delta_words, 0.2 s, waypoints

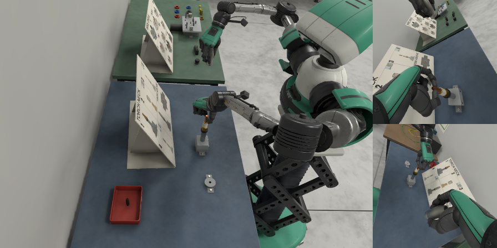R 164 709 1162, -1 100 -1, -56 -1 -83, 21, tips 15 29 124, 24 65 125, 6 65 125, -10 43 56, -22 42 51. L 143 808 870, -1 100 0, 42 1 -91, 0, tips 17 -36 106, 22 -56 109, 6 -45 63, -10 -43 56, -22 -41 51. Base. Camera 973, 6 69 72, 100 -8 0

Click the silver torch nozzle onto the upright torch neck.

R up 1 near 1 tipaway 0 close 15t502517495i498491497m500493497r500499500l500500500 L right 1 away 1 tipnear 1 cw 38t503489494i499513491m500500500r500501500l500500501 B500500500
